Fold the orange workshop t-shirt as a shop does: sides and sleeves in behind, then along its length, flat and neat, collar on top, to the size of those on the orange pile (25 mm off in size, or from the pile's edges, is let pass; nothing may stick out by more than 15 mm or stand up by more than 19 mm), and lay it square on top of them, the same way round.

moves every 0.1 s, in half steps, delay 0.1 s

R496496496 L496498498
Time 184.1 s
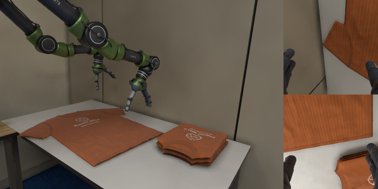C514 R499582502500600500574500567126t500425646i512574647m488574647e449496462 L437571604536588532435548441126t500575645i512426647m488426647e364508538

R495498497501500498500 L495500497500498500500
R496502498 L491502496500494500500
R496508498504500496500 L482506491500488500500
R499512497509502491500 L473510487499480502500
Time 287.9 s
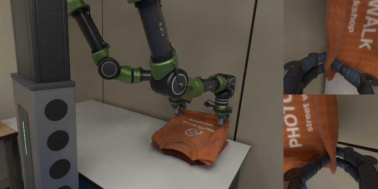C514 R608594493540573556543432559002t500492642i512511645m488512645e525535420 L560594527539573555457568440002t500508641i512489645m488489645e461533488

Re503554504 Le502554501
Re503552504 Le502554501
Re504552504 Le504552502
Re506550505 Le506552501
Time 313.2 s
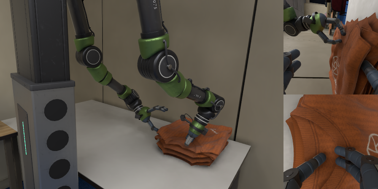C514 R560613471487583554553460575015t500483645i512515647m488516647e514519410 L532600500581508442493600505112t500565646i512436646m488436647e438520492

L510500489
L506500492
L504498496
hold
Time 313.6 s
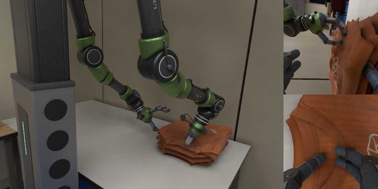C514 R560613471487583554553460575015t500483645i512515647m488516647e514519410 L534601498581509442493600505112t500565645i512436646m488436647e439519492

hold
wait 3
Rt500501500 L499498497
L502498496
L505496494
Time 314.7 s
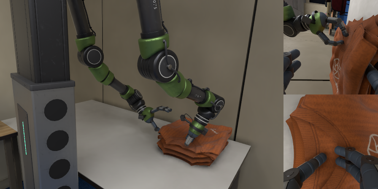C514 R560613471487583554553460575015t500484645i512515647m488516647e514519410 L536600497581509442493600505112t500565645i512436646m488436647e440519492

L516496486
L516496486
L513496487
L509498491
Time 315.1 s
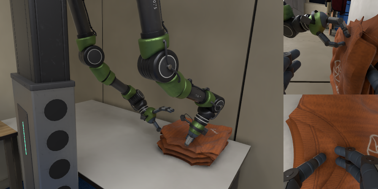C514 R560613471487583554553460575015t500483645i512515647m488516647e514519410 L539599494581509442493600505113t500565645i512436646m488436647e441519491

L505498494
hold
L502498496
hold
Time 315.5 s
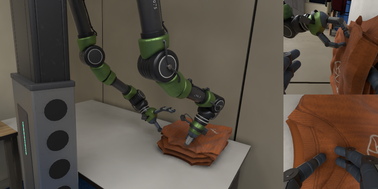C514 R560613471487583554553460575015t500483645i512515647m488516647e514519410 L540599494581509442493600505113t500565645i512436646m488436647e441519491

hold
Rt500499501
hold
hold
hold
hold
hold
Rt500500499
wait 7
Rt500500501
hold
L496498498
L496498496
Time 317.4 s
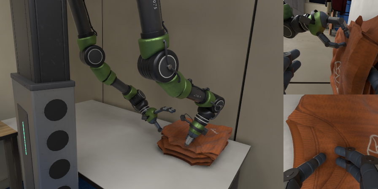C514 R560613471487583554553460575015t500483646i512515647m488516647e514519410 L540599493581509442493600505113t500565645i512436646m488436647e442519491

L491498491
L487496485
L479496479
L475496474
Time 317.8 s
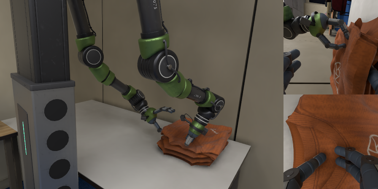C514 R560613471487583554553460575015t500483646i512515647m488516647e514519410 L539599492581509442493600505113t500565645i512436646m488436647e440519490

L471498472
Rt500500499 L470498470
L472496471
L473496469
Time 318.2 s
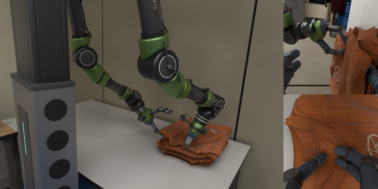C514 R560613471487583554553460575015t500483645i512515647m488516647e514519410 L534599488581509442493600505112t500565645i512436646m488436647e434521486

L472496471
L470498470
L470498470
L472498471
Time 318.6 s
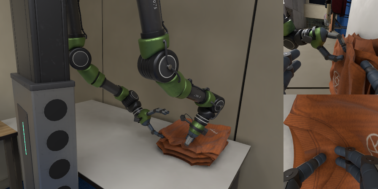C514 R560613471487583554553460575015t500483645i512515647m488516647e514519410 L530599483581509442493600505112t500565645i512436646m488436647e428522483

L472498471
L475498474
L479496479
L484498483
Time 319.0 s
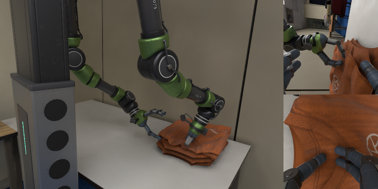C514 R560613471487583554553460575015t500483645i512515647m488516647e514519410 L526598478581509442493600505112t500565645i512436646m488436647e422522479

L490498488
hold
hold
hold
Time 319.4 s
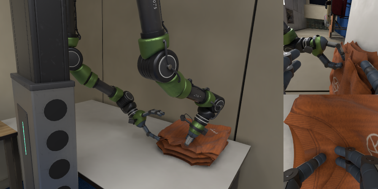C514 R560613471487583554553460575015t500483645i512515647m488516647e514519410 L524598477581508442493600504112t500565645i512436646m488436647e420522478

R498494499t500496501i500504500m500504500 L495494497503500504500
R498486499502500501500t500488501i500513500m500513500 L494486495505500507500
R499474497t500480500i500520500m500520500 L491472491510500512500
R503462495503498504500t500474500i500526500m500526500 L489460490513500518500
R506452492503498504500t500478500i500522500m500522500 L489450490517500524500
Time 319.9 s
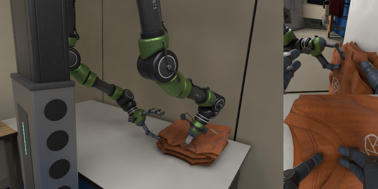C514 R560612471487583554553460574035t500473646i512525647m488525647e513520410 L524597476580513442489599507112t500565645i512436646m488436647e417522477

R511446492504498504500 L492444494520500528500
R517444493504496504500 L495442497522500529500
R524444492504496506500 L497444501522500531500
R535444493504496506500 L499446506522500531500
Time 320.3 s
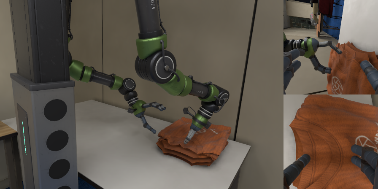C514 R562603470484582556553460574077t500452646i512546647m488546647e512520408 L522588475577531444475595518113t500565645i512436646m488436647e409521474

R544444493505498507500 L498446508522500531500
R553446493505496507500 L499448511522500531500
R560448492505496507500 L501450512522500529500
R566452493 L502454514522500529500
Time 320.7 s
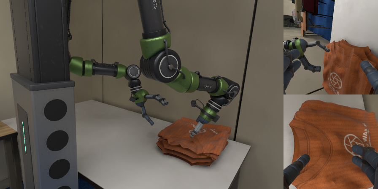C514 R569594469480579557553460574078t500452646i512547647m488547647e517519409 L522580476569551450458586530113t500565645i512436646m488436647e409521475

R568456493504498506500 L503458517520500528500
R572460495504498504500 L505462518518500527500
R574462494504496506500 L505466521517500524500
R576464495 L505470521517500524500
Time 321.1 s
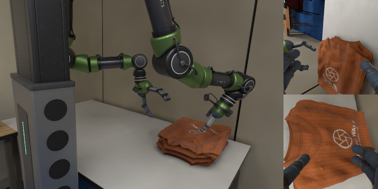C514 R580587468476577559554460574078t500452646i512547647m488547647e527516412 L522573479560568457445574539113t500565645i512436646m488436647e414521477

R576466495503496504500 L506474523516500521500
R570470494503498504500 L506478523514500521500
R563474495503498504500 L505482521512500517500
R546482496 L504488515509500513500
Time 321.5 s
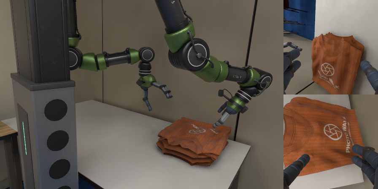C514 R593581467473575560553460575078t500452646i512547647m488547647e540509415 L523569483550578464436562545113t500565645i512436646m488436647e422522479

R531488495 L502492510
R514492498500500500500 L502494505503500504500
L498496504
hold
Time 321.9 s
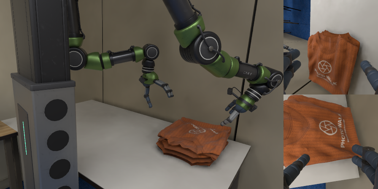C514 R600579466472574560553460575078t500452646i512547647m488547647e547505417 L525568485546583467432556548113t500565645i512436646m488436647e426522480

hold
hold
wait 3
L496500500
hold
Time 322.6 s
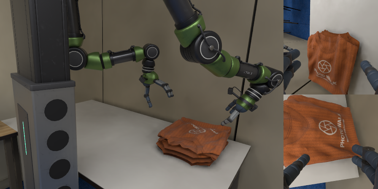C514 R600579466472575560553460575078t500452646i512547647m488547647e548504417 L524568486545583467432556548113t500565645i512436646m488436647e426522480

hold
L496502504499500497500
L496508509496500494500
L494518517493500488500
L495530524487500482500
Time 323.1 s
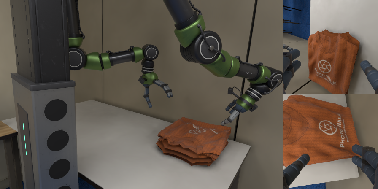C514 R600579466472575560553460575078t500452646i512547647m488547647e548504417 L524568486547582466433558547113t500565645i512436646m488436647e425522480

L493540532483500476500
L493546537480500472500
L490550538479500470500
L493552537478500469500
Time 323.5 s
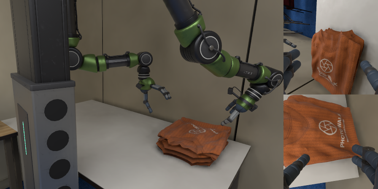C514 R600579466472575560553460575078t500452646i512547647m488547647e548504417 L524575491557571458442570541113t500565645i512436646m488436647e421522479

L492554534478500467500
L493556532478498467500
L494556530480498468500
R498498499 L495556529479498470500
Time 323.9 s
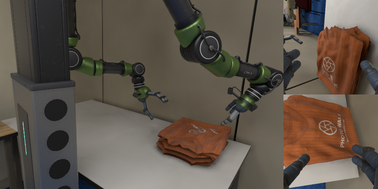C514 R600579466472575560553460575078t500452646i512547647m488547647e548504417 L523584497568553450457585531113t500565645i512436646m488436647e419522478

L496558527479498470500
L497560525478500469500
L496560522478500469500
L497560521479498470500
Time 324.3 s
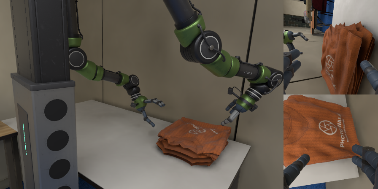C514 R600579466472575560553460575078t500452646i512547647m488547647e548504417 L523593501576533444473594519113t500565645i512436646m488436647e423522480

L496556518481498471500
L497552514484498474500
L497538510489498481500
L497526505492500489500
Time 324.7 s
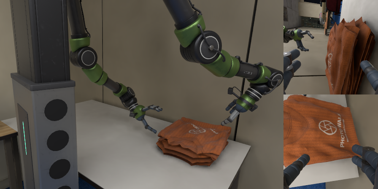C514 R600579466472575560553460575078t500452646i512547647m488547647e548504417 L523602504580513442489599508113t500565645i512436646m488436647e432521489

L496514503
hold
hold
L496498498500500500500
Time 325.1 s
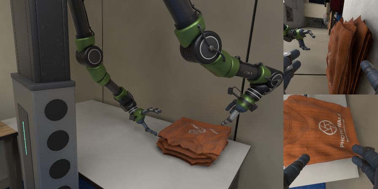C514 R600579466472575560553460575078t500452646i512547647m488547647e548504417 L523605505581509442492600505113t500565645i512436646m488436647e437519495

L498498499
hold
R496498500t500507500i500492500m500492500
R495500502t500511500i500488500m500488500
R488500505501500498500t500511500i500488500m500488500 L498496499
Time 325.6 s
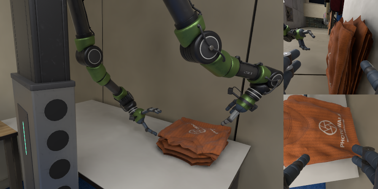C514 R600579466472575560553460575076t500453646i512546647m488546647e548504417 L523605505581509442492600505113t500565645i512436646m488436647e437519495

R482500509t500511500i500488500m500488500 L501494498
R471502514502502496500t500512500i500488500m500488500 L501492498
R463504520500502496500t500512500i500488500m500488500 L502492496
R457508523501502494500t500513500i500488500m500487500 L502490496
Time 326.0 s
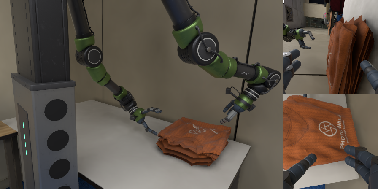C514 R598579468472575561553459574048t500467646i512531647m488532647e545506417 L524604505581509442492600505113t500565645i512436646m488436647e437519494

R452508525500502491500t500513500i500488500m500487500 L504490497
R448510528502502492500t500509497i500493498m500493498 L504488500
R448512528502504492500t500504500i500497500m500497500 L505488498
R447514530502504492500t500506498i500496499m500495499 L505490498
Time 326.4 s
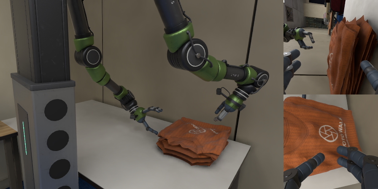C514 R591581472477576561552457574019t500481646i512518647m488518647e536511416 L525603504581509442492600505113t500565645i512436646m488436647e436520493

R448516528500504491500t500515494i500489496m500488496 L505490498
R448516528502502492500t500502500i500498500m500498500 L505492498
R448516528502502492500t500508497i500493498m500493498 L506492496
R448516528502504492500t500492504i500504503m500505503 L506492496
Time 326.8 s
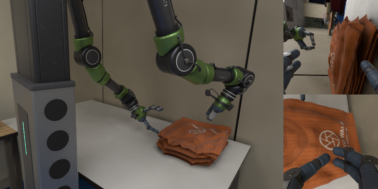C514 R583584477481576562552454572002t500492642i512511644m488510644e528515415 L526601504581509442492600505113t500565645i512436646m488436647e436520492

R448518528502504492500i500503502m500504502 L506494496
R449518526502504492500 L506494496
R449518526502504492500 L506496496
R449518526502504492500 L506496496
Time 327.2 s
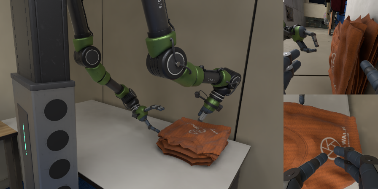C514 R574587482486577563551451571012t500485645i512514647m488514647e520518413 L527601504581509442492600505113t500565645i512436646m488436647e436520492

R449518526503504490500 L508496497
R448518528503504490500 L509496495
R449520526501504489500 L509498495
R449520526500504491500 L507498495
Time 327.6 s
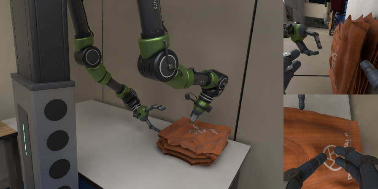C514 R566590487492577564550448569014t500484646i512515647m488515647e513519411 L529600503581509442492600505113t500565645i512436646m488436647e437520492

R450522524502504492500 L507498495
R452526525502504492500 L507498495
R455532523502504492500 L508498497
R463538520502502492500 L506498496
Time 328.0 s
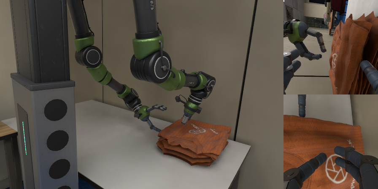C514 R558594491497577564549445568014t500484646i512515647m488515647e508520409 L530600503581509442492600505113t500565645i512436646m488436647e437520492

R474546512
R483550507
R490550502
R494546499
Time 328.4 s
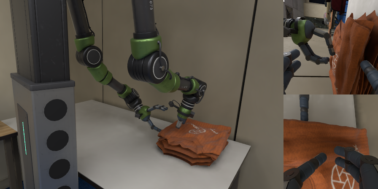C514 R554601494501577564547443567014t500484646i512515647m488515647e507521409 L531600502581509442492600505113t500565645i512436646m488436647e438519493

R496538498
R498528499 L498498499
R498518499
R498512499
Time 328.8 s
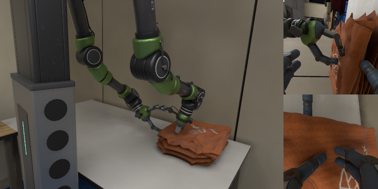C514 R553608494501576564547443567014t500484646i512515647m488515647e509520411 L531600502581509442492600505113t500565645i512436646m488436647e438519493

hold
hold
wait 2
Rt500499500
hold
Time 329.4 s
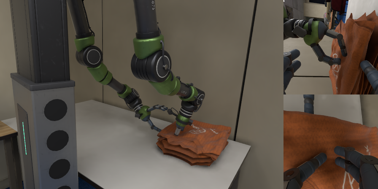C514 R553610494501577564547443567013t500484645i512515647m488515647e509520412 L531600502581509442492600505113t500565645i512436646m488436647e438519493

L501498498
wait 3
R499500497
R499502497t500499500
R499504497
R498506499
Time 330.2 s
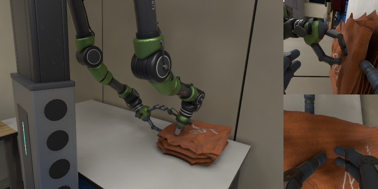C514 R553610494500577564547443567013t500484645i512515647m488515647e509520412 L531600502581509442492600505113t500565645i512436646m488436647e438519493

R500506500
hold
R500502500
hold
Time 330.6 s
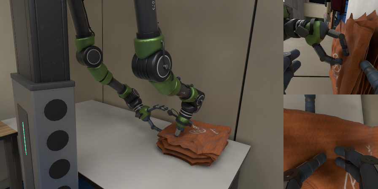C514 R553611494500577564547443567014t500484645i512515647m488515647e510520413 L531600502581509442492600505113t500565645i512436646m488436647e438519493

hold
Rt500499501
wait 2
R499496497
R499490497
R498480499
R500470500
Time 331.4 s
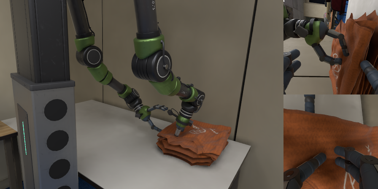C514 R553611494501577564547443567014t500483646i512515647m488515647e510520412 L531600502581509442492600505113t500565645i512436646m488436647e438519493

R501462503
R504456504t500501500
R511456510
R517458515
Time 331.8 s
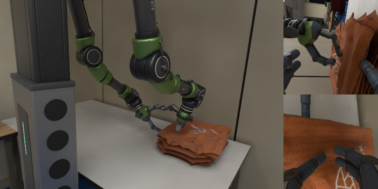C514 R554605495501577564547443567014t500483646i512515647m488515647e508520411 L531600502581509442492600505113t500565645i512436646m488436647e438519493

R523464525501502498500
R526474529
R528480534502502496500
R530486535500502496500
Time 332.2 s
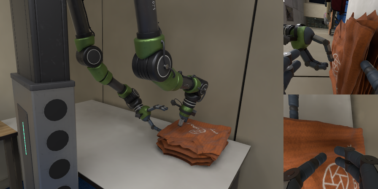C514 R558599499502576564548443567014t500484646i512515647m488515647e510520413 L531600502581509442492600505113t500565645i512436646m488436647e438519493

R527490531
R525492530499502497500
R518496522
R513498515501502498500
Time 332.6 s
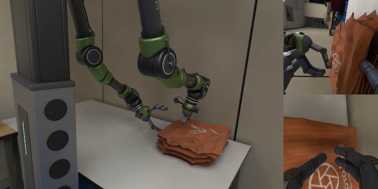C514 R563598505504577564547442566014t500484646i512515647m488515647e514518418 L531600502581509442492600505113t500565645i512436646m488436647e438519493

hold
hold
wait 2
R498498499 L496500498t500497500i500504500m500502500
Lt500488500i500513500m500511500
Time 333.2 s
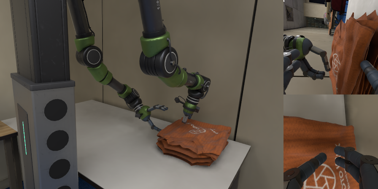C514 R564598506505576564547441566014t500484646i512515647m488515647e516517420 L531600502581509442492600505113t500565645i512436646m488436647e438519493

L493504501502500501500t500488500i500513500
L489508499503500504500t500488500i500513500m500511500
L487512500504500504500t500488500i500513500m500511500
L487512500504500504500t500488500i500513500m500511500
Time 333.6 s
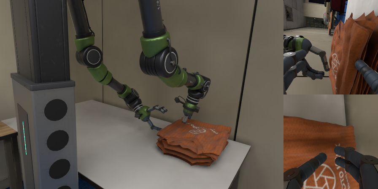C514 R564598506505576564547442566014t500484646i512515647m488515647e516517420 L530601502581510442492600505089t500554646i512449646m488446647e438520492

L487514500505500507500t500488500i500513500m500511500
L488516501505500507500t500490500i500505500m500511500
L490516497505500507500t500495500i500505500m500505500
L493518496505500507500t500496500m500505500
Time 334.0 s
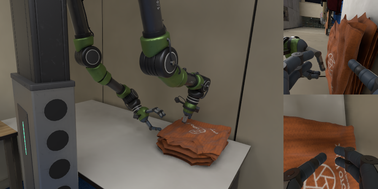C514 R564598506505576564547441566014t500484646i512515647m488515647e516517420 L528603503580514442488599508062t500540646i512462646m488459647e437520492

L496516496505500507500m500502499
L498516495505500507500t500490498i500507499m500507499
L501516494505500507500t500497500i500502500m500502500
L504516493505500507500t500501500i500500501
